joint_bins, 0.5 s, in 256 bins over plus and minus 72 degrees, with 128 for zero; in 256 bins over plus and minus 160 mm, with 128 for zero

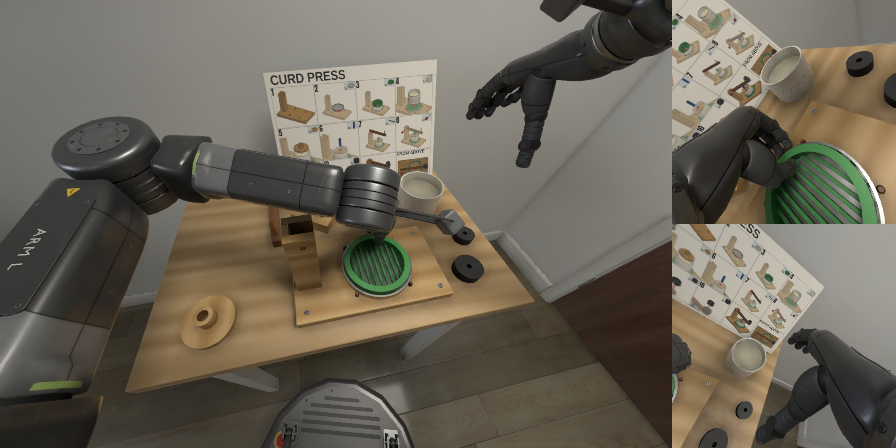R joints 128 54 -85 106 -92 84 -136, 513 -220 246, 1 0 -100, 98 18 1, 96, tips 15 -22 118, 21 115 118, 4 116 119, -13 117 116, -28 110 98. L joints 107 14 -94 112 58 -80 87, 458 -66 48, 0 -3 -100, -96 28 -1, 13, tips 15 -31 123, 21 -60 125, 2 -58 125, -12 -54 121, -28 -57 109. Torso joints 176. Base. Head 4 40. Camera 164 4 431, 64 5 -77, 7 -100 -1

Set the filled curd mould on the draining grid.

108 121 120 119 119 98 110 255 128 134 132 128 126 129 128 127 129 128 128 128 128 128 128 138 133 135 132 141 125 123 76 128 129 129 128 126 128 129 126 128 128 123 128 128 122 128 128 128 128 128 128 128
